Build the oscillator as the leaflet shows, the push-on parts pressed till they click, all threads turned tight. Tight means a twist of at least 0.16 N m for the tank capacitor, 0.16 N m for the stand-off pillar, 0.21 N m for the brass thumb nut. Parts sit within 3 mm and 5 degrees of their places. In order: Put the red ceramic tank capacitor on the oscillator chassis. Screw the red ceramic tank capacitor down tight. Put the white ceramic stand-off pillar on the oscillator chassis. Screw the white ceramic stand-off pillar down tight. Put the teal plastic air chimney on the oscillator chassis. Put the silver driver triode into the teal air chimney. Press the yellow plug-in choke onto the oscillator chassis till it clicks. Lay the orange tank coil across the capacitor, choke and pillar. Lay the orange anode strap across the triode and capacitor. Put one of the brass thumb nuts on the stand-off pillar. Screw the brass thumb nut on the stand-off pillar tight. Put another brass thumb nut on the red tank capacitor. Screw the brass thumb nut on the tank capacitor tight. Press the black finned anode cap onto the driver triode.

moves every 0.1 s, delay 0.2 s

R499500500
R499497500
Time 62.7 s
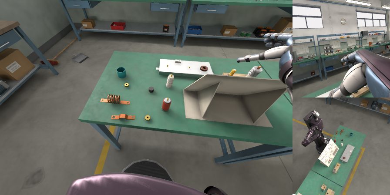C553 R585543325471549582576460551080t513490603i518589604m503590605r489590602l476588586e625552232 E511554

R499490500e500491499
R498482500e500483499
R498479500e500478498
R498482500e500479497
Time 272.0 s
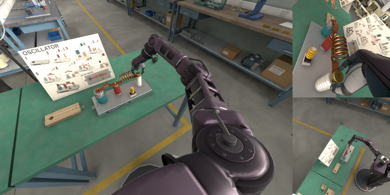C552 R494608382500600500400500497021t513516605i513562605m505537562r492534556l482533550e553570330 E468552

Rt499500500i500495500
R500499498500502500500t500507498i501493498
Rt503524491i504477491m500500498r500500498l501500498
R500499499500502500500t505538482i507465481m500500497
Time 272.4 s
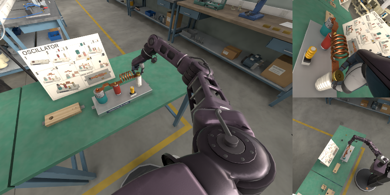C552 R494608382501600500400501500014t513521605i513558606m505537562r492534556l482533550e554569330 E468552

R500499499500502500500t506541477i507461476r500500497
Rm500500497l500500498
R500499498501501500500r500500498
R499499499500502500500m500500497r500500498l500500498
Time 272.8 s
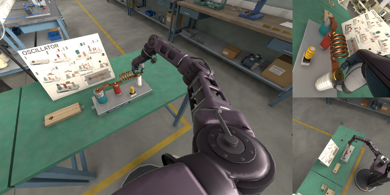C552 R494609382501600500400501503010t512523604i513556605m505537560r492534553l482533548e555569330 E468552

R499499499500505500500t507539478i508460476r500500498l501500498
R499498499500509500500
R499499499501513500500m500500498r499500498l500501498
R499499499501516500500
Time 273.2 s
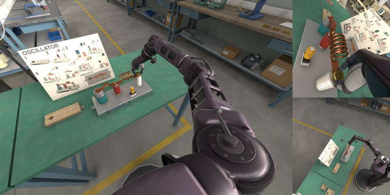C552 R494609382501600500400501506010t511524604i513557605m505537556r492534551l482533546e556569330 E468552

R499499499500517500500
R499499500500517500500t510539478m500501498r500501498l500501499e511496497
R499499500500517500500
R500498500500517500500
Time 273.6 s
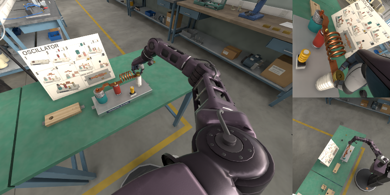C552 R494609382501600500404501526010t509524604i513556605m506537555r491534549l482534544e561570329 E468552

R500498500501518500500t512539477r500501499l500500499
R500499500501518500500
R500499500500518500500
R500498501500517500500t514539477r500501500
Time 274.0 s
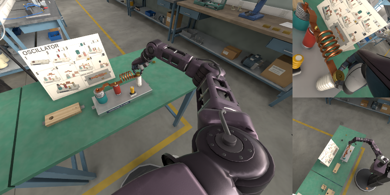C552 R494609381501600500413500549010t508524603i514556605m505538553r492535547l482535543e564569328 E468552

R500500499500496500500
R500500499t517540477i507461476
hold
hold
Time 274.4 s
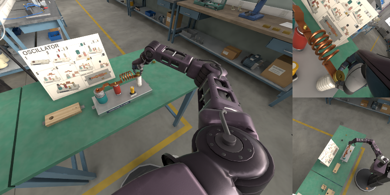C552 R494609381500600500420500560010t506525603i514556605m505538553r492536547l482535543e565569327 E468552

hold
R499499499500505500500
R500499500500510500500
R500499500501512500500t516540476i508461477
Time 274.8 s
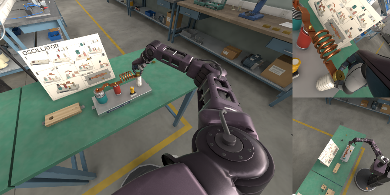C552 R494609381500600500417500556010t509524604i514556605m505538553r492536547l482535543e565569327 E468552

R500499500501512499500
R500499500500516500500
R500499500500519500500
R500499500500514500500
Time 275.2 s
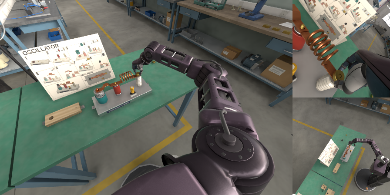C552 R494609381500600500427500568010t509524604i514556605m505538553r492536547l482535543e565569327 E468552

hold
Rt518541475
hold
hold
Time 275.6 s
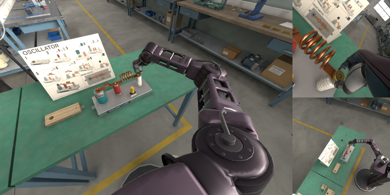C552 R494609382500600500438500578010t508524604i514556605m505538553r492536547l482535543e565569327 E468552

R500499500501499500500t511523492i503478492
R500497500500497500500t499500500i500499500
R499491499t499498500i499503500
R499483499t499496500i498504500
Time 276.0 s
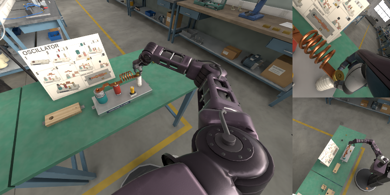C552 R494609382500600500436500577011t509523604i517556605m505538553r492536547l482535543e565569327 E468552

R503474500501502499500t501488500i498510500m500499502r500500501l500500501
R510470503501504499500t503487500i498511500m500499505r500499504l500499504
R525477510500508500500t503491500i498507500m500499506r500499503l500499503
R539487517500512500500t503497500m500499506r500499505l501498503
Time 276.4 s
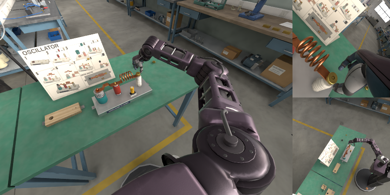C552 R495601382501600501437500578023t508515604i514564606m506537554r492536548l481535543e565567328 E468552

R546498520500514500500m500500504r500500503l501499503
R547506520500514500500m500500503r500500503l501500503
R546512520500514500500
R545515521500514500500t501500500r500500501l500500502e514499492
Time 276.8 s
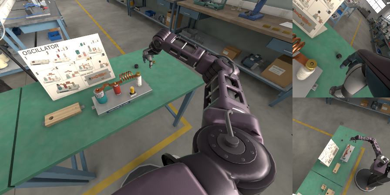C552 R510597389500600500451500587030t512510604i513569605m505536561r492535553l482533548e571564326 E468552

R544519520500514500500r500500501e511499494
R543522519501514500500
R542525518501514499500r500499501
R539527517500513499500
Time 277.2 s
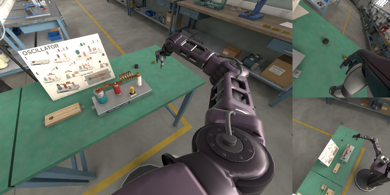C552 R529604398500600500469500595030t513510604i513569605m505536562r492535554l482533550e577563323 E468552

R535529515500513500500
R530530513501512500500
R522527510501510499500
R515522506501508499500
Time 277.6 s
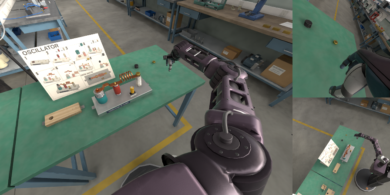C552 R545616406500600499487501599030t513510604i513569605m505536562r492534555l482533550e577566322 E468552

R507513502
hold
hold
hold
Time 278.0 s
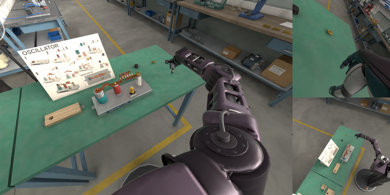C552 R551624408500600500497500600030t513510604i513569605m505536562r492534555l482533550e575570322 E468552

hold
hold
R499498499
hold
R499499499
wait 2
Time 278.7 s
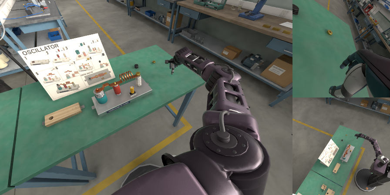C552 R550624409500600500496500600030t513510604i513569605m505536562r492534555l482533550e575570322 E468552

R499499499 B503500500
B512500500
B524500499
B536500499
B547500499
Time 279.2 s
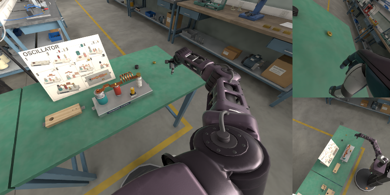C551 R550623409500600501496499600030t513510604i513569605m505536562r492534555l482533550e575570323 E468552

B554500499
B559500499
B558500499
B556500499
